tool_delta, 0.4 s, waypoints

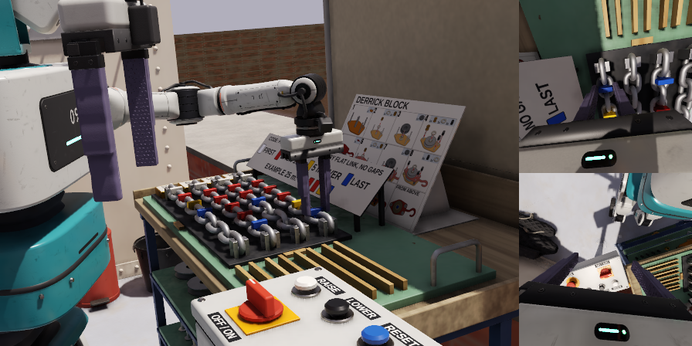R -143 126 572, 0 100 0, 7 0 100, 128. L 94 382 1209, 0 100 0, -91 0 -41, 37. Base. Camera 454, -2 24 97, 100 8 0

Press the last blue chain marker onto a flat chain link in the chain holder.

L500500494500500500511 B500500500
